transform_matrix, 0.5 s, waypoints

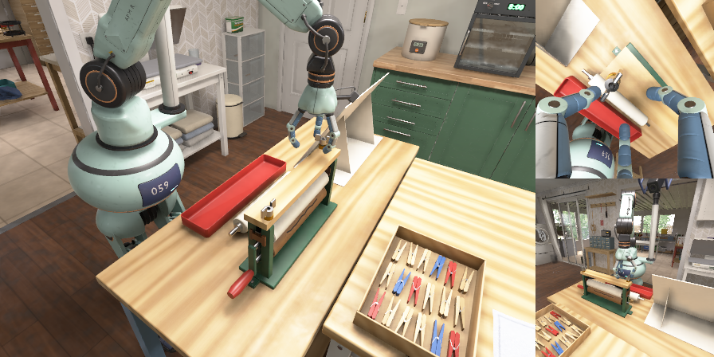R 468 211 222, 0 0 -100, 26 -97 0, 72, tips 0 -46 146, 37 21 146, -37 21 146. Base. Camera 754 -429 598, -45 68 -58, 83 56 2
matrix: 0.966 0.259 -0.001 0.468 0.259 -0.966 0.000 0.211 0.000 0.000 -1.000 0.222; gripper: 0.072; thumb: 0.000 -0.046 0.146; index: 0.037 0.021 0.146; middle: -0.037 0.021 0.146
base: 0.000 0.000 0.000

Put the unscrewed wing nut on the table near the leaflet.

matrix: 0.966 0.259 0.002 0.480 0.259 -0.966 0.000 0.247 0.002 0.000 -1.000 0.215; gripper: 0.060; thumb: 0.000 -0.043 0.146; index: 0.030 0.017 0.140; middle: -0.030 0.017 0.140
